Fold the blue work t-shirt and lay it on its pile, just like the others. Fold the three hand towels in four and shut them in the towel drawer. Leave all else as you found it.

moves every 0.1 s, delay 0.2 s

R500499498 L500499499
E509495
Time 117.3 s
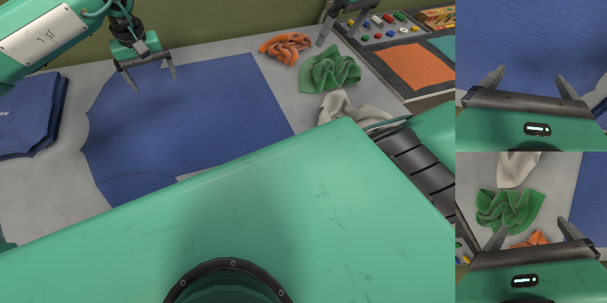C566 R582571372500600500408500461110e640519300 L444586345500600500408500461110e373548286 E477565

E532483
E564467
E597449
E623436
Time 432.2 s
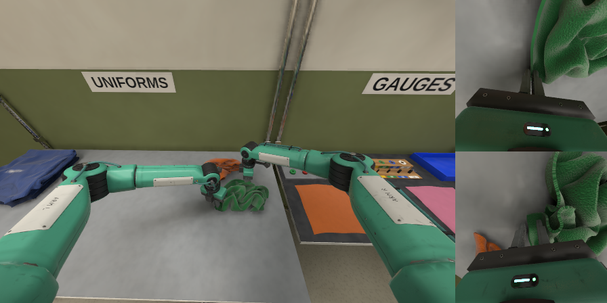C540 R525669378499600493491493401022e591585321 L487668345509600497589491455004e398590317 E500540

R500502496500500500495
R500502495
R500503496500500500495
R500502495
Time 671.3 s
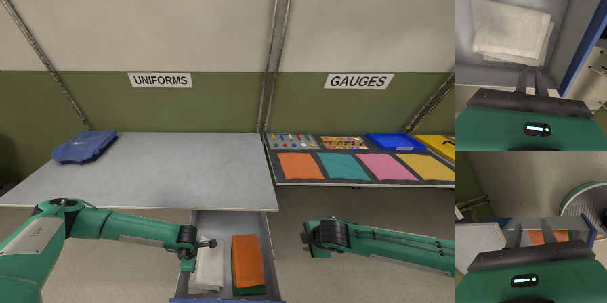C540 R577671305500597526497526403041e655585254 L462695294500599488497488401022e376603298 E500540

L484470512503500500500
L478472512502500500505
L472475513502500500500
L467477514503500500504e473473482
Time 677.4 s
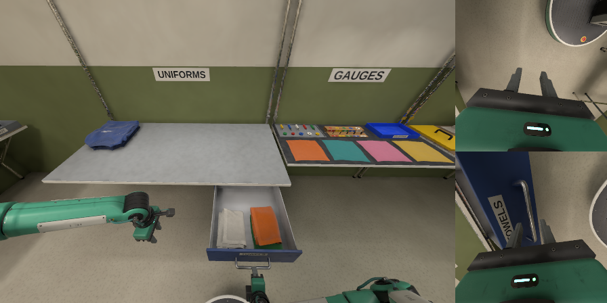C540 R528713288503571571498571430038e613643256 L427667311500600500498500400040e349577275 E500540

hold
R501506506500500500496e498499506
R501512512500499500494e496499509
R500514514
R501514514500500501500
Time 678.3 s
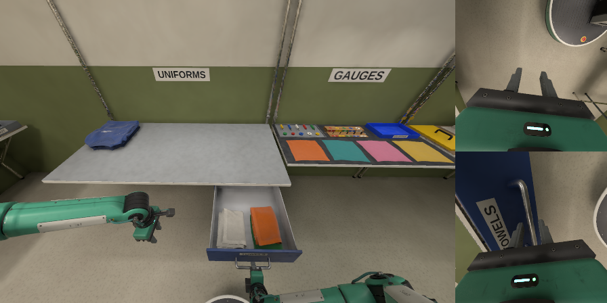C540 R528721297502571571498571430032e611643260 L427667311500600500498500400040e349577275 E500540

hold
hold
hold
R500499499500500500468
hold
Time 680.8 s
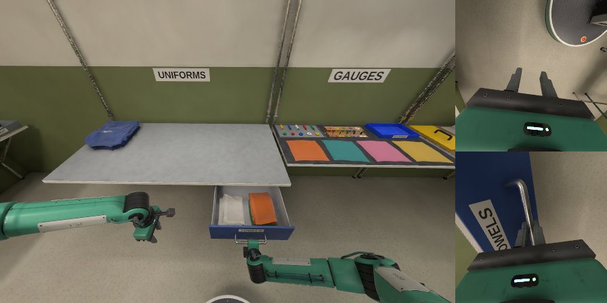C540 R529722329501571570498570429012e607639273 L427667312500600500498500400040e349577276 E500540

R504501541
R504501540
R504501540
R504500540
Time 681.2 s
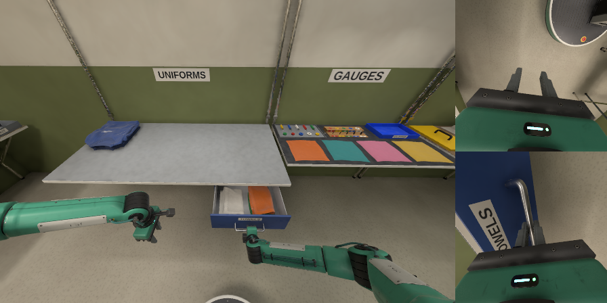C540 R529722344501571570498570429012e604638279 L427667312500600500498500400040e349577276 E500540

R504500540
R504500538
R505500536
R505500535
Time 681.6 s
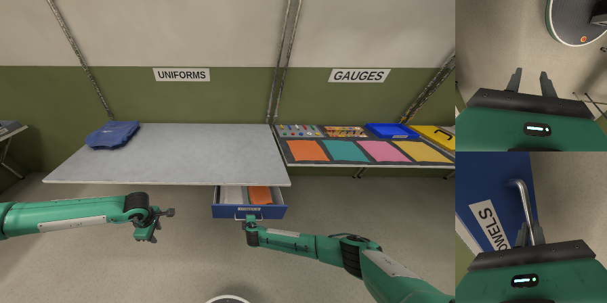C540 R530722359501571570498570429012e599636284 L427667312500600500498500400040e349577276 E500540

R505500534
R505500532
R505500529
R505500527
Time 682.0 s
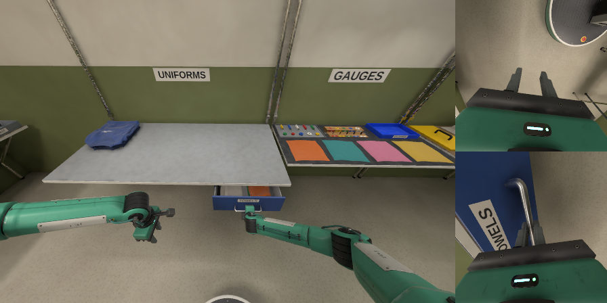C540 R530722372501571570498570429012e594635289 L427667312500600500498500400040e349577276 E500540

R505500524
R505500521
R505500519
R505499517
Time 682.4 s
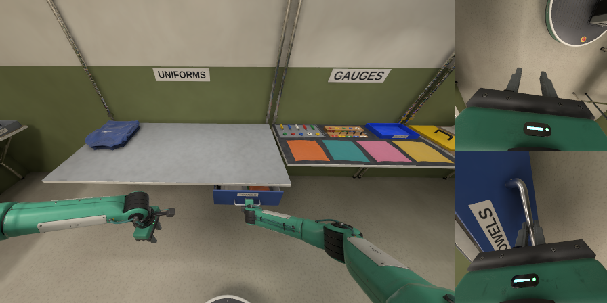C540 R530722381501571570498570429012e590633293 L427667311500600500498500400040e349577275 E500540

R505499513
hold
hold
hold
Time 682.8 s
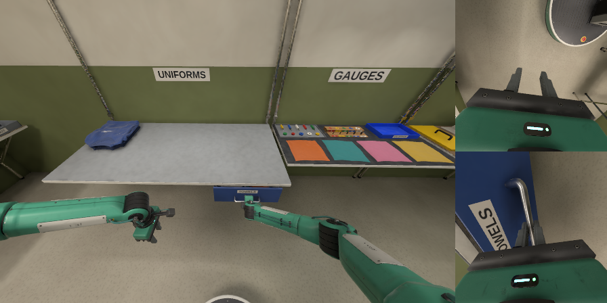C540 R530722385501571571498571429012e588633294 L427667311500600500498500400040e349577275 E500540

R505499506
R505499508
R505499510
R505499511
R505499511
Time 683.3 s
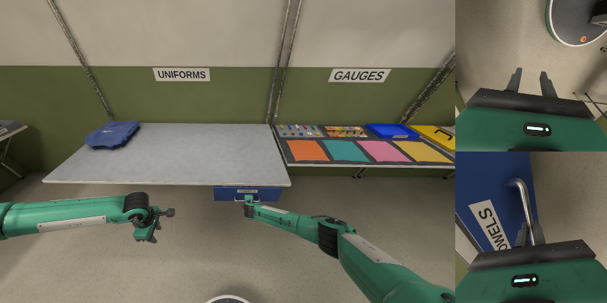C540 R530722387501571571498571429012e587633295 L427667311500600500498500400040e349577275 E500540

R505499511
R505499510
R505499510
R505499509
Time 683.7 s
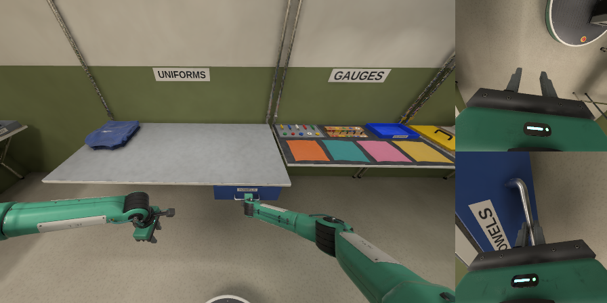C540 R530722389501571571498571429012e585632296 L427667311500600500498500400040e349577275 E500540

R505499509
R504499508
R505499508
R505499508
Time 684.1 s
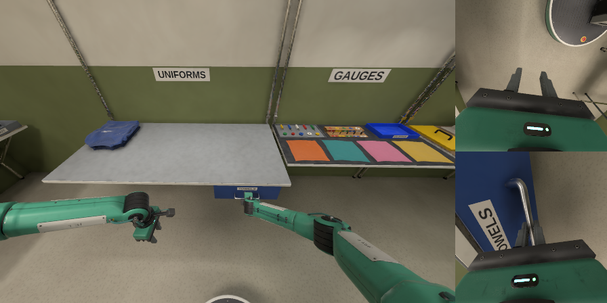C540 R530722391501571571498571429012e584632296 L427667311500600500498500400040e349577275 E500540

R505499508
R504499508
R504499508
R504499508
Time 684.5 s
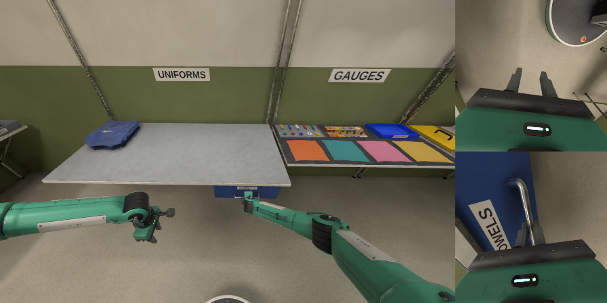C540 R530722392501571571498571429012e583632297 L427667311500600500498500400040e349577275 E500540

R504499508
R504499508
R505499510
R505499511
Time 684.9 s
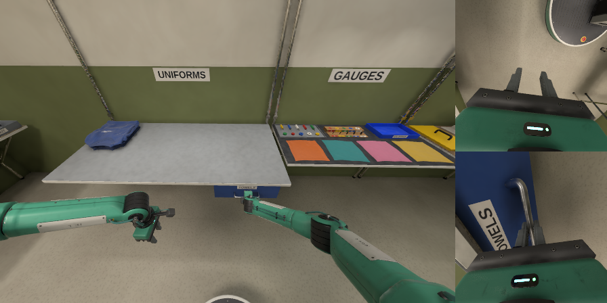C540 R530722393501571571498571429012e582632298 L427667311500600500498500400040e349577276 E500540

R501500500500500500500
hold
hold
hold
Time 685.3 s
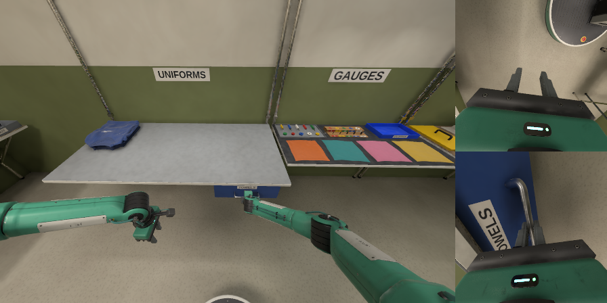C540 R530722392501571570498570429012e583632296 L427667311500600499498499400040e349577275 E500540

hold
hold
R501500500500500500510
R501500500500500500503
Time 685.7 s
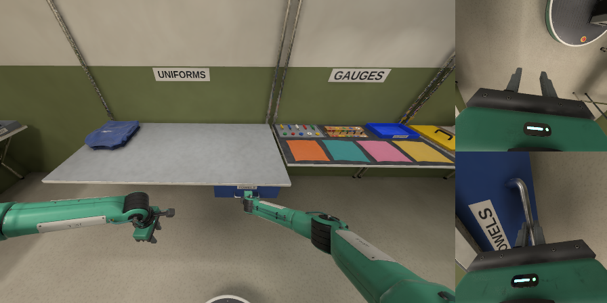C540 R530722393501571570498570429012e582632297 L427667311500600500498500400040e349577275 E500540

R500500500500500500513
hold
hold
hold
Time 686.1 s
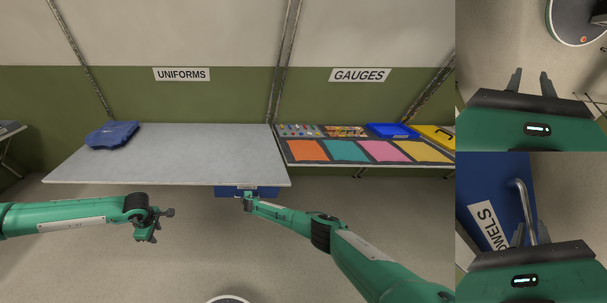C540 R530723393501571570498570429030e582632297 L427667311500600500498500400040e349577274 E500540

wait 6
R502499499
hold
hold
hold
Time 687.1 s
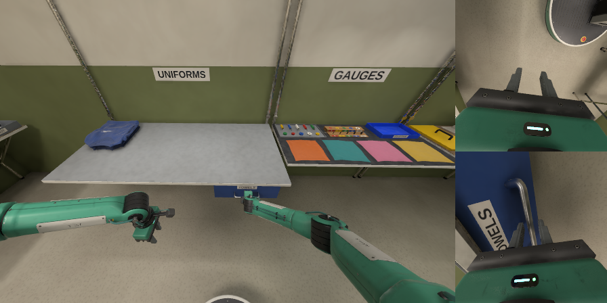C540 R530723393501571570498570429030e582632297 L427667311500600500498500400040e349577274 E500540

R500486488501500500503
R499474476501500500509
R501471470
R501473469500500500507
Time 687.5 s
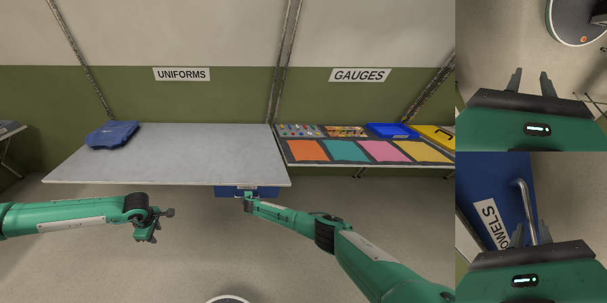C540 R530717388501571571498571429039e589631295 L427667311500600499498499400040e349577274 E500540

R500474468e527494492
R499475467500500500505e525494492
R500477466e522495491
R501479466500500500504
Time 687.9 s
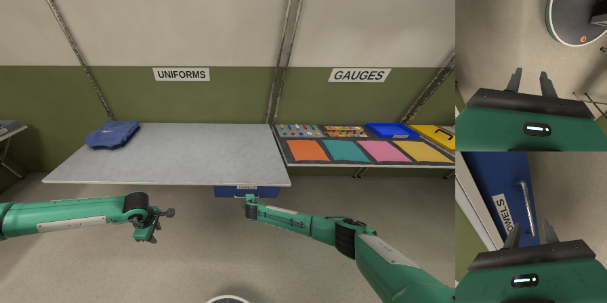C540 R530706374501571571498571429051e601629291 L427667311500600500498500400040e349577275 E500540

R504480467
R507481467500500500504
R511482467
R513482467501500500503
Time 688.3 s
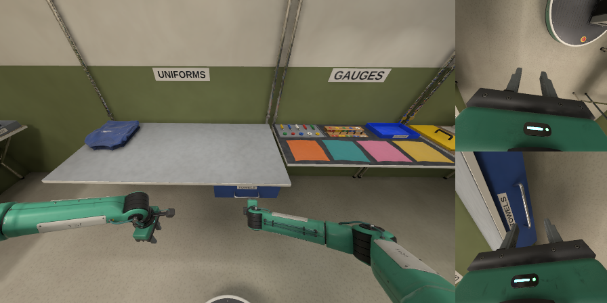C540 R531698360501571570498570429059e611628285 L427667311500600500498500400040e349577275 E500540

R516483467
R519483467500501500504e525490486
R523484467
R525486468500500500504
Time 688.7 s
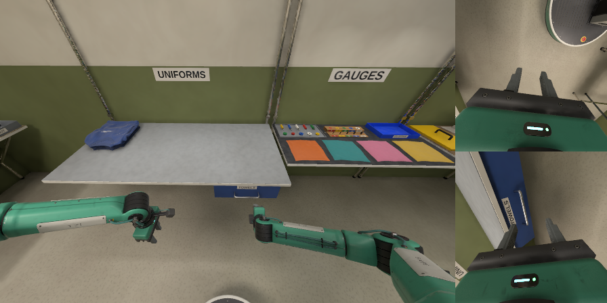C540 R538690345501571571498571429066e621625278 L427667311500600500498500400040e349577275 E500540

R527487468
R526488470
R517492480
hold
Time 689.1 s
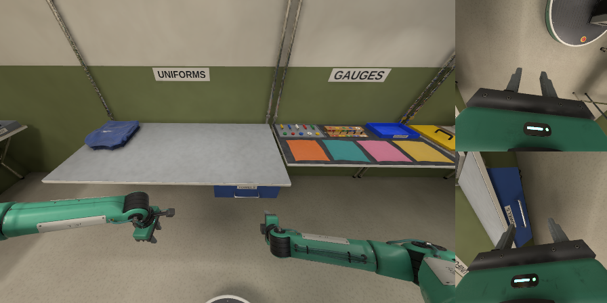C540 R549684332501571571498571429070e633618269 L427666311500600500498500400040e349577275 E500540

hold
hold
hold
hold
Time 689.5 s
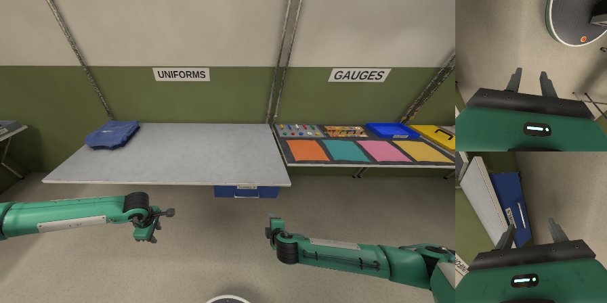C540 R550684330501571571498571429070e635618268 L427666311500600499498499400040e349577275 E500540

hold
hold
hold
hold
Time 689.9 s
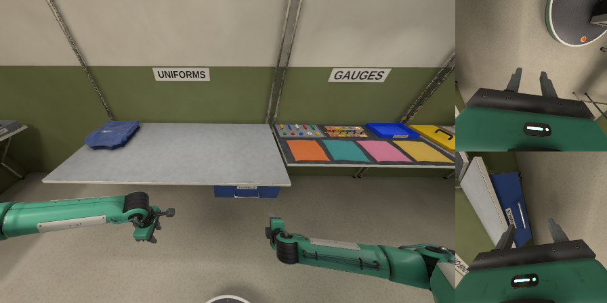C540 R550684330501571571498571429070e635618268 L427666311500600500498500400040e349577275 E500540

hold
hold
hold
hold
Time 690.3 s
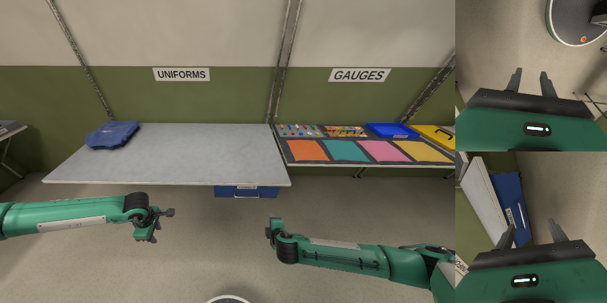C540 R550684330501571571498571429070e635618268 L427666311500600500498500400040e349577275 E500540

hold
hold
hold
hold
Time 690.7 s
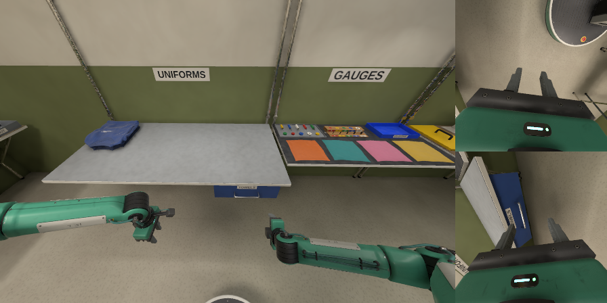C540 R550684330501571571498571429070e635618268 L427666311500600500498500400040e349577275 E500540

done
